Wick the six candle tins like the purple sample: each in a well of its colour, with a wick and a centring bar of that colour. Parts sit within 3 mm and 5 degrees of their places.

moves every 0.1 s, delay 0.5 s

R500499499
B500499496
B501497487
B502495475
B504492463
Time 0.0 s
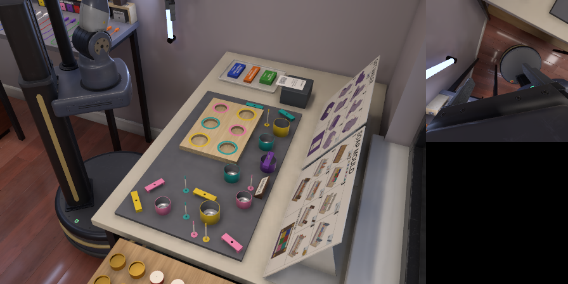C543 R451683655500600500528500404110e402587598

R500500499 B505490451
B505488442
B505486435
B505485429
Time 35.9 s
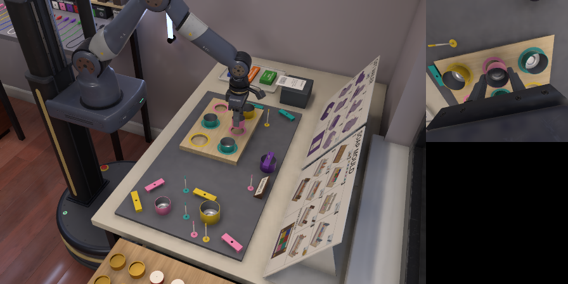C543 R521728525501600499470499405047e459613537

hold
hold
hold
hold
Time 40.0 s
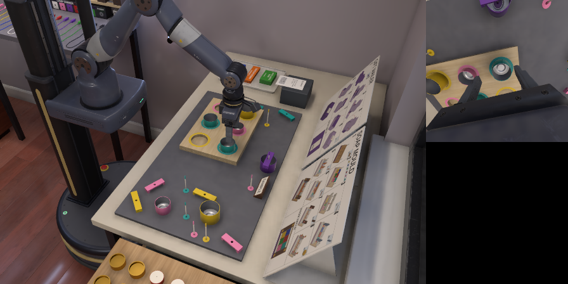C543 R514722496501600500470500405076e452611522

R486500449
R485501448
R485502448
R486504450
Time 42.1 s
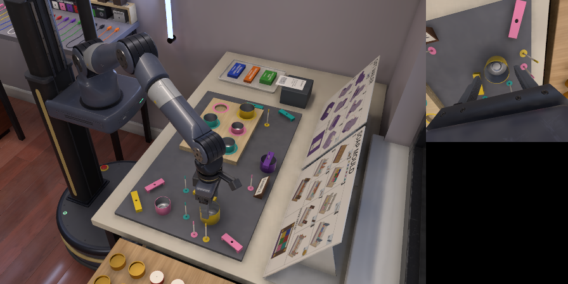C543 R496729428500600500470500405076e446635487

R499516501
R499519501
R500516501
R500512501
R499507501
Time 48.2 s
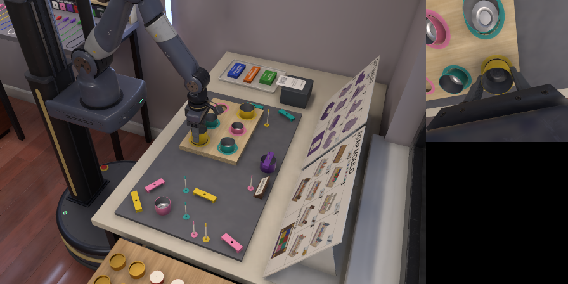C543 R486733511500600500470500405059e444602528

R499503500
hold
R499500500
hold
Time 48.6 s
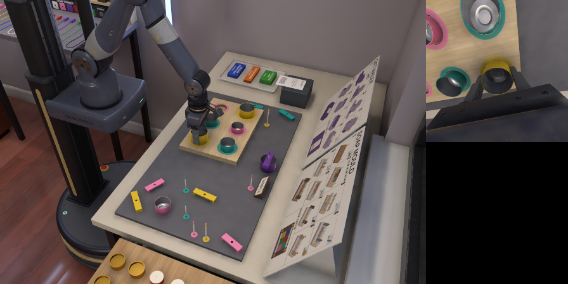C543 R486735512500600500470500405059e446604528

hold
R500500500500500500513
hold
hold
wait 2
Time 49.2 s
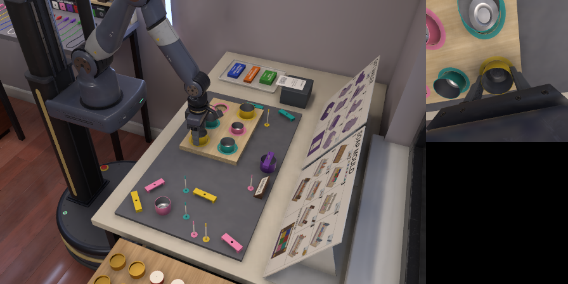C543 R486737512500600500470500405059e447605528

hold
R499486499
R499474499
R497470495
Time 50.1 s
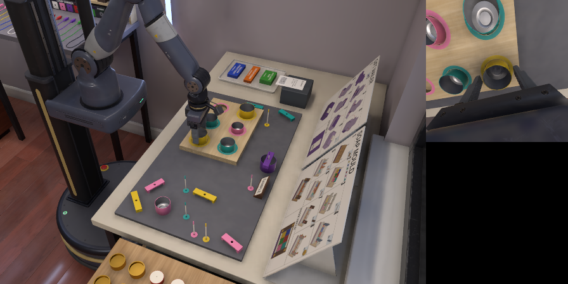C543 R486731511500600500470500405072e443602529

R482498451
R482500451
R482501451
R482502451
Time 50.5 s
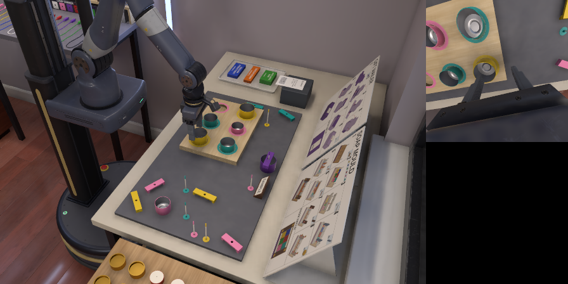C543 R482722498501600500470500405064e434598524

R482503451
R482505452
R482506451
R483508453499500501500
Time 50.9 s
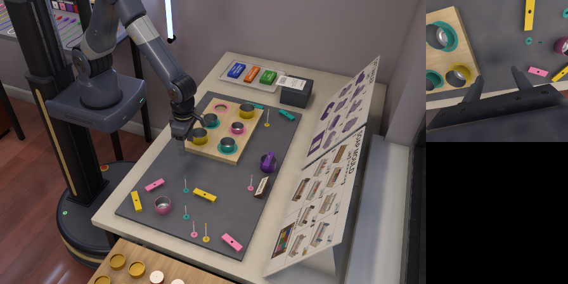C543 R475721480501600501470501405064e432599516

R484512456
R486515462
R490516473
R495515486
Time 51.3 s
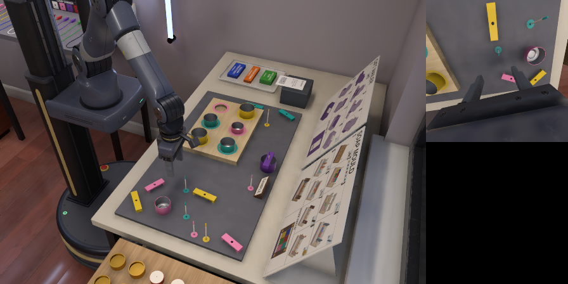C543 R467723455501600501470501405064e429606501

R498509495
hold
hold
hold
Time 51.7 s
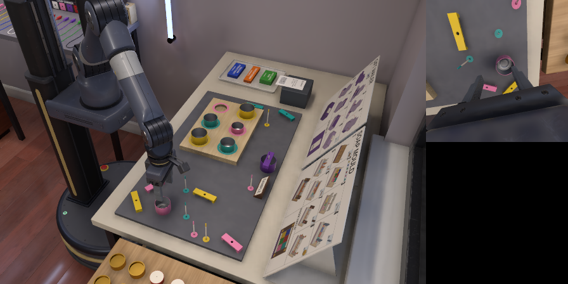C543 R461729437500600500470500405064e428615490

hold
hold
R500499502
hold
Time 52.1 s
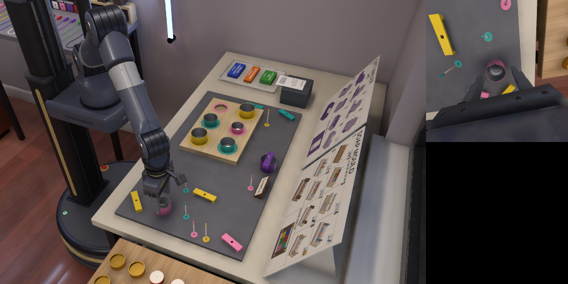C543 R460732435500600500470500405064e429616489

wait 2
R499506502
R499511504
R500513503
R500511501
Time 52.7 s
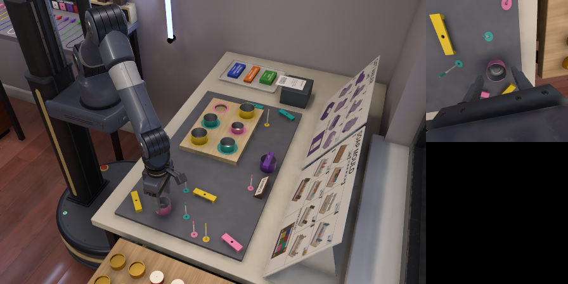C543 R460732435500600500470500405064e429616489

R500508500
R499505501
hold
R500500500
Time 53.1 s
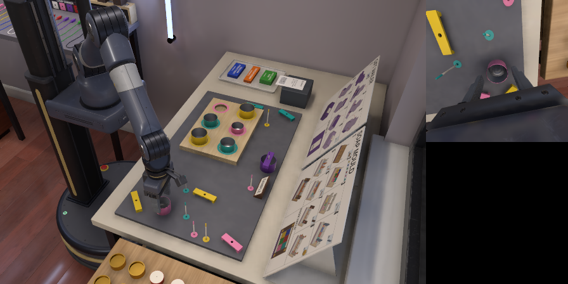C543 R460735436500600500470500405064e429617488

R500500500500500500478
hold
hold
hold
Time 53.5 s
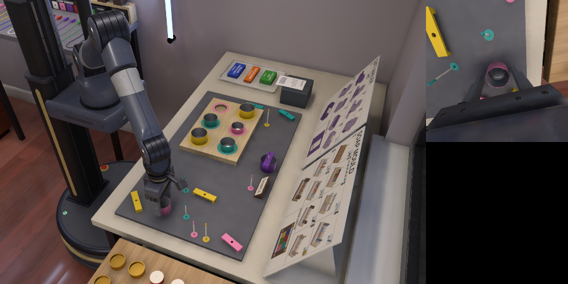C543 R460739436500600500470500405064e430619487

hold
hold
hold
hold
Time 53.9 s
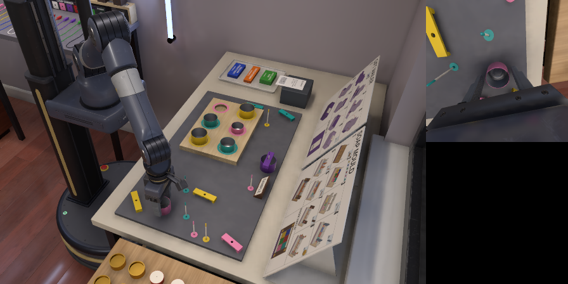C543 R460739436500600500470500405064e430620487

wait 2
R500485502
R501472504
R503466511
R506468518
R510470528
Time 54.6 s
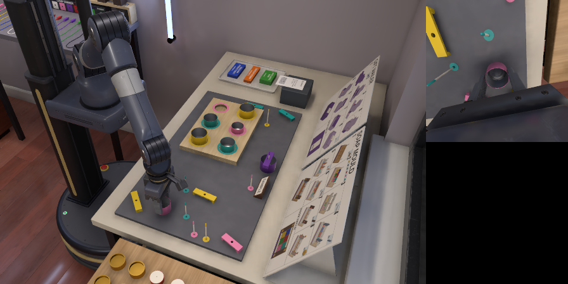C543 R460739436500600500470500405047e430620487

R513475536
R516480544
R518484549
R518488551
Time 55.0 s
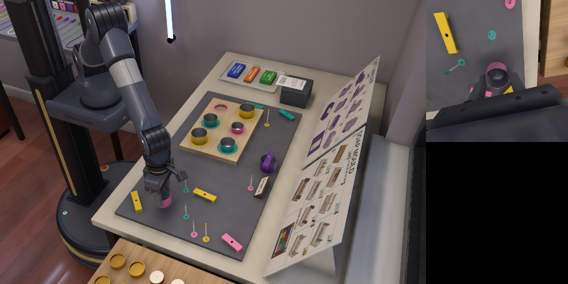C543 R461728439500600500470500405047e428611494

R519492551
R519495552
R519496553
R519498552
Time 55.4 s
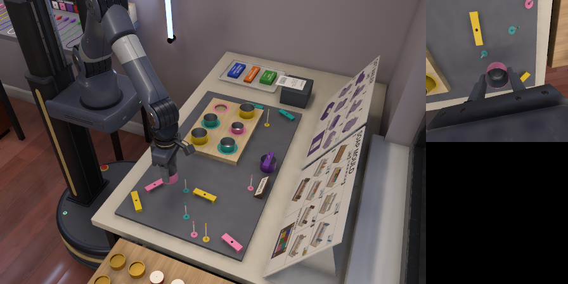C543 R467718456499600499470499405047e428602507

R520500553501500499500
R520501553
R519501552
R519502551
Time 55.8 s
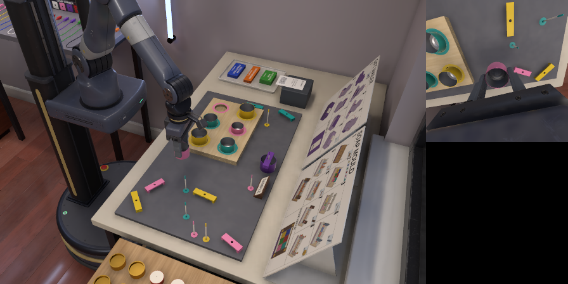C543 R475715478499600499470499405047e430597520

R520503553
R519504552
R519505552
R519507551
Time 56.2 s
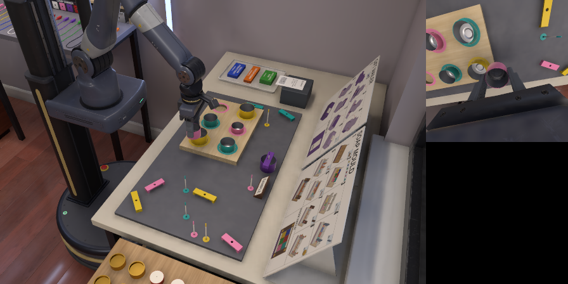C543 R483715499500600500470500405047e432595528

R519508551
R520511551
R518514549
R516518542
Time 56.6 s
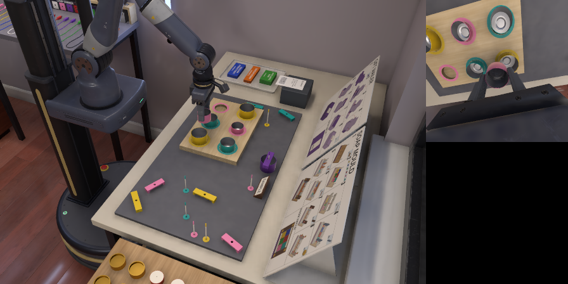C543 R491716521500600499470499405047e436595537

R513520533
R508521521
R503518511
R500511504
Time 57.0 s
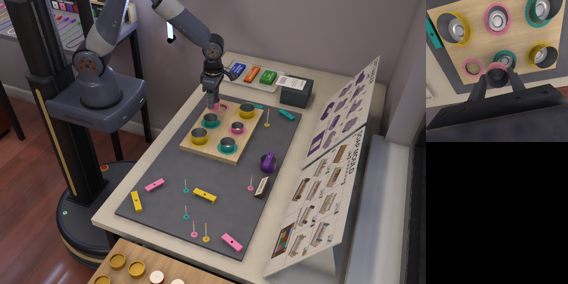C543 R501721547500600499470499405047e445600550

hold
hold
hold
hold
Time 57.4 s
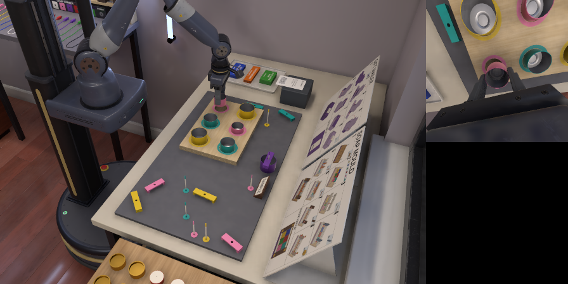C543 R506730560500600500470500405047e452606555

hold
R499499498
hold
hold
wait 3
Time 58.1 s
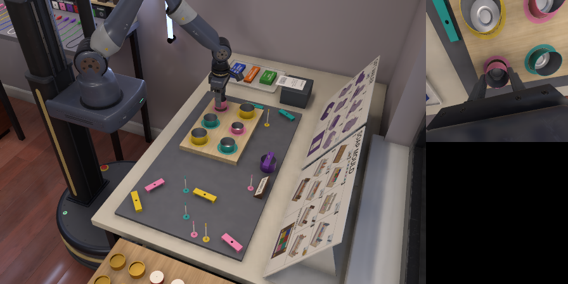C543 R506732560500600500470500405047e453607555

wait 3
R500500499
R500501499
R500502500
R500503500
R500504500
R499504499
R499504499
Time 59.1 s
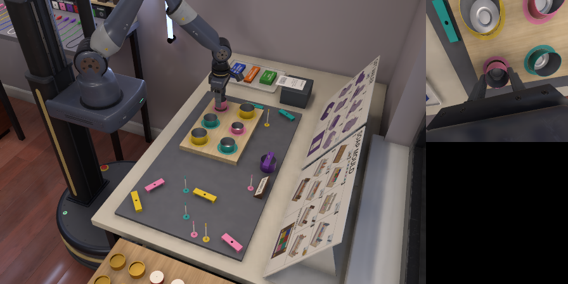C543 R506732560500600500470500405047e453607555

R499505499
R499505500
R499504500
R499503500
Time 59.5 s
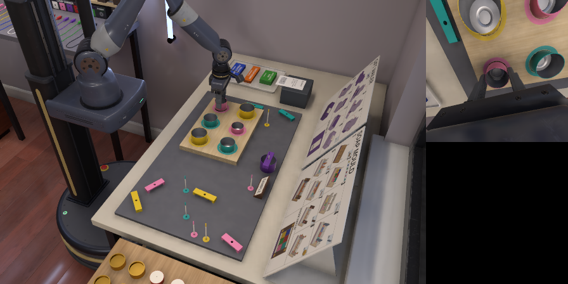C543 R506734560500600500470500405047e454608555

R499502499
R499501499
hold
hold
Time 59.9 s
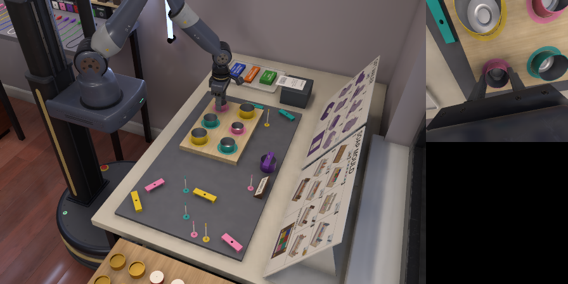C543 R506736560500600500470500405047e456609555

R499500500500500500513
hold
hold
hold
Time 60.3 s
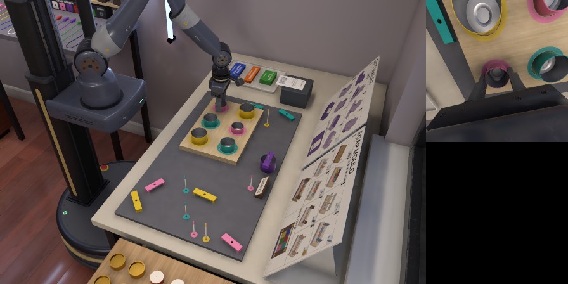C543 R506737560500600500470500405047e456610555

hold
R499499499
hold
hold
R499487500
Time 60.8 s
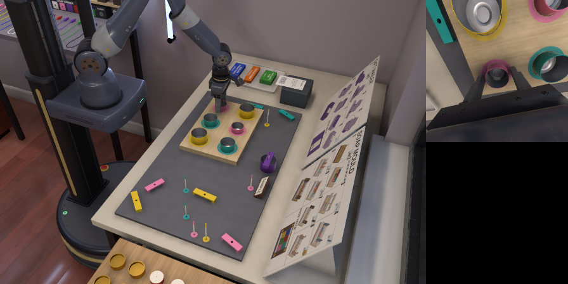C543 R506737560500600500470500405060e456610556

R501474499500500500462
R510468494
R520468489
R531473484
R540479480
R544484478
R545487477
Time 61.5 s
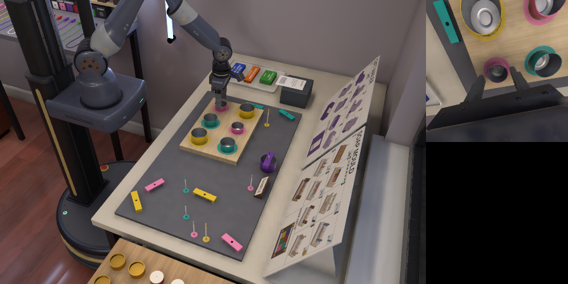C543 R507730560500600500470500405053e453607555

R545490477
R544494478
R541500480
R535505482
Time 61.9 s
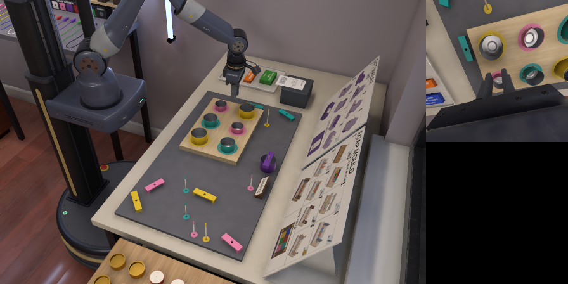C543 R522719552500600500470500405022e454608552

R524510488
R512513494
R504509497
hold
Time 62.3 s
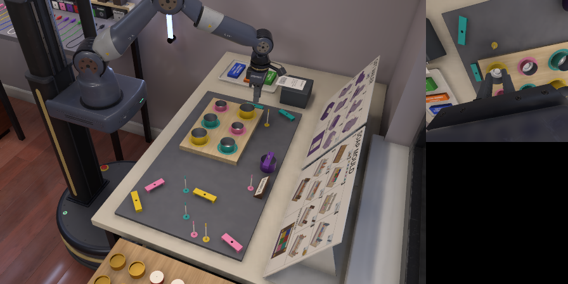C543 R542716543499600500470500405022e464619547

hold
hold
hold
R499505499
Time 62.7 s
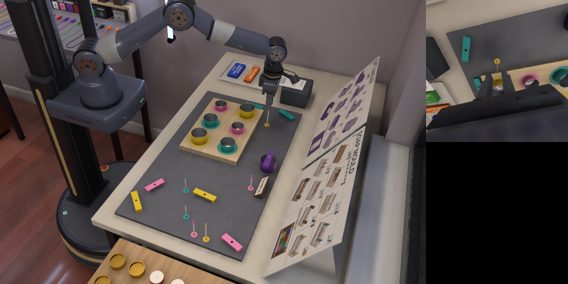C543 R551721539499600500470500405022e472631544

R498511499
R498514499
R499512500
R499509500
R499505500
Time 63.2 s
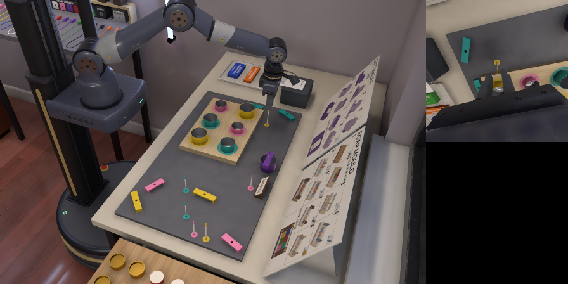C543 R551722538500600500470500405022e473632544

hold
R499500499
R499499499500500500478
hold
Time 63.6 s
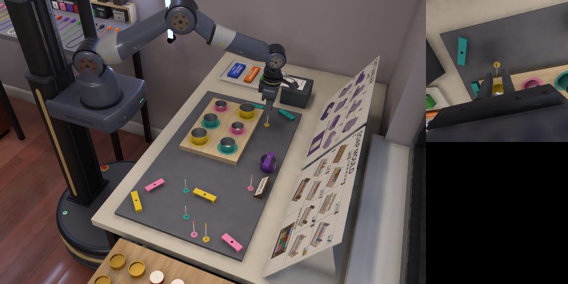C543 R551728538500600500470500405022e474634544

hold
hold
hold
hold
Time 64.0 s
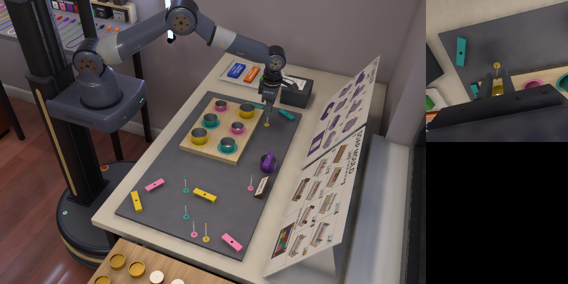C543 R551728538500600500470500405019e474635544

hold
hold
R498487500
R497475501
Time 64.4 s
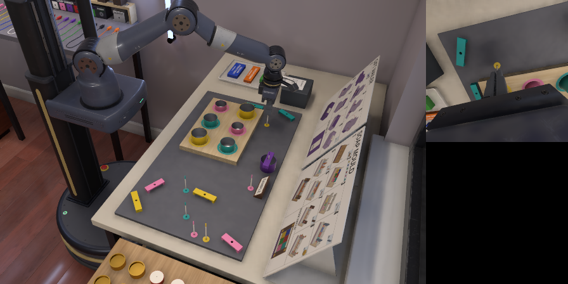C543 R551728538500600500470500405001e474635544

R491466504
R483463508
R473468514
R466478519
R465490519
R469500516
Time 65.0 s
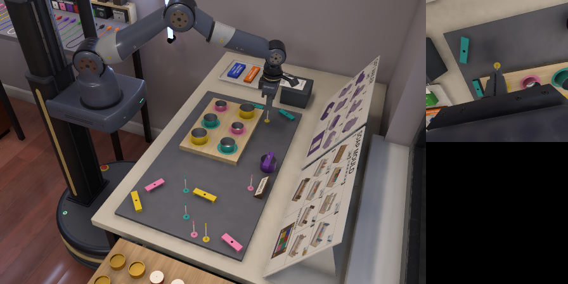C543 R550720539500600500470500405001e471629545

R481509510
R491513505
R497509501
hold
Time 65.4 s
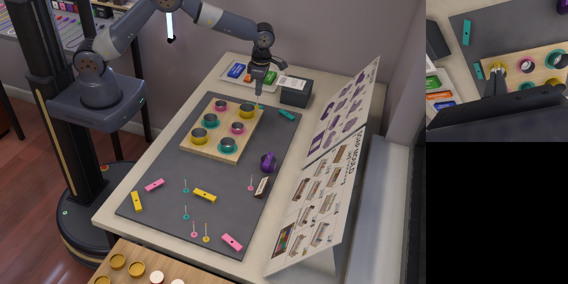C543 R537710546500600500470500405001e460614548

R499499499
hold
R499501499
R499507500
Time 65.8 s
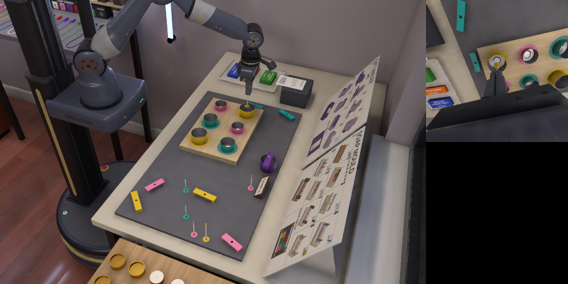C543 R532714549500600500470500405002e459612550

R499514500
R499519500
R499520500
R499515500
R499508499
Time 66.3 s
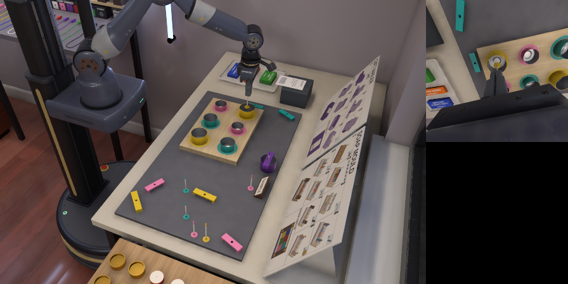C543 R532716549500600500470500405002e460613550

R498505499
hold
R499500500
R499499500500500500516
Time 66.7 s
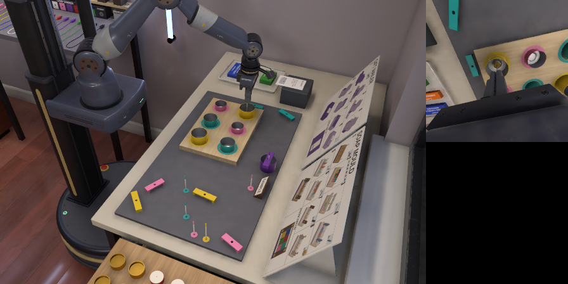C543 R532723549500600500470500405002e462616550

hold
hold
hold
hold
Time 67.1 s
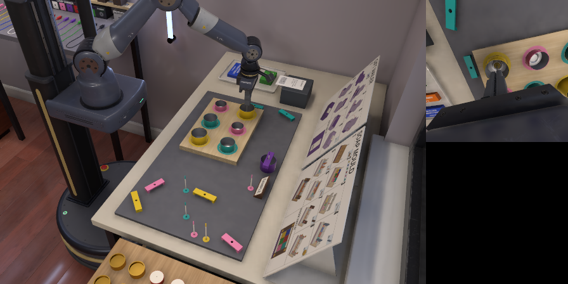C543 R532725549500600500470500405002e463617550

hold
R499488499
R499476498500500499505
R499473491
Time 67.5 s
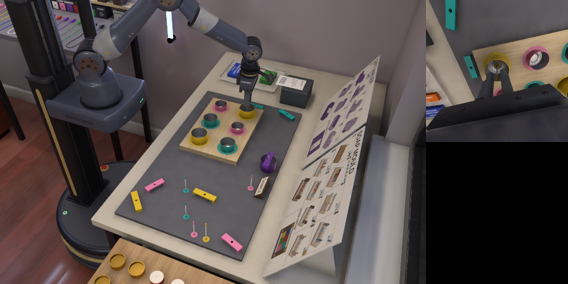C543 R532725549500600500470500405018e463617550

R498478482501501500500
R498483468501503500500
R497487456500504500500
R497492449500504500500
R497495447500504500500
R497498448499504500500
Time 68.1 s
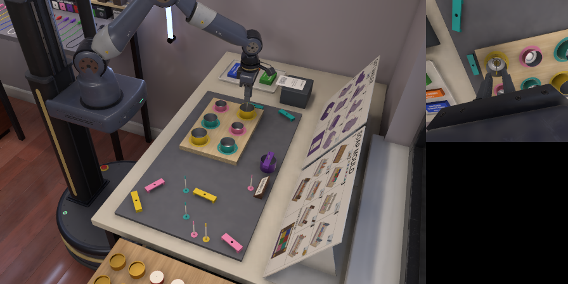C543 R532717547500600500470500405023e459613548

R497499448499504500500
R497500448500504500500
R497500448500504500500
R497501448500505500500
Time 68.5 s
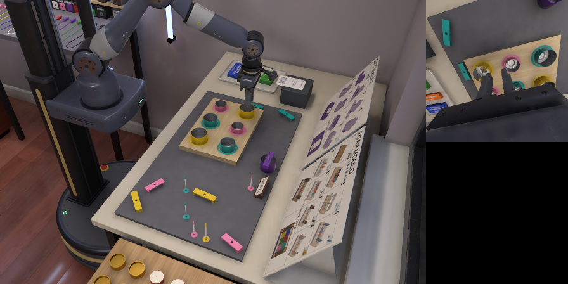C543 R531712531500600501465501406023e458612540

R497502449499505500500
R497503449499504500500
R497505448500504500500
R497507448500504499500
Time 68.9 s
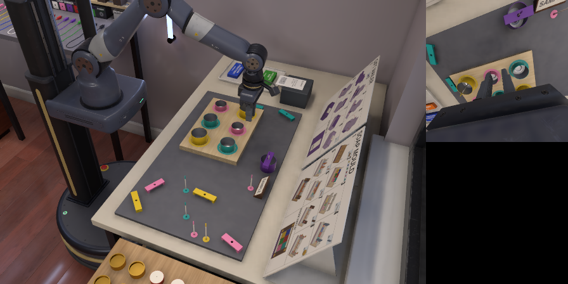C543 R531712508500600501460501409023e458615530

R497509450499504499500
R498512456499504500500
R498516463500503500500
R498518477
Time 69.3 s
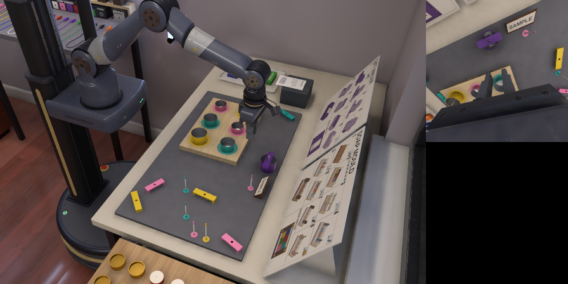C543 R530713482500600500453500412023e460624515

R499516490
R500509498499500500500
hold
hold
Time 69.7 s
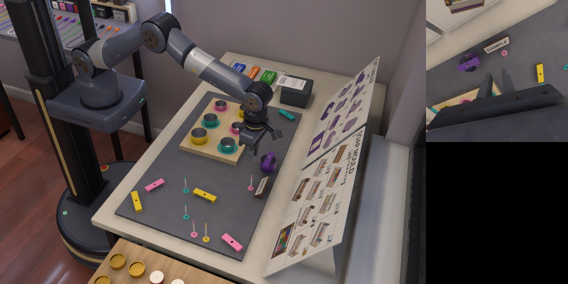C543 R529718462500600500448500415023e462636504

R499499501
hold
R499503500
R500509498
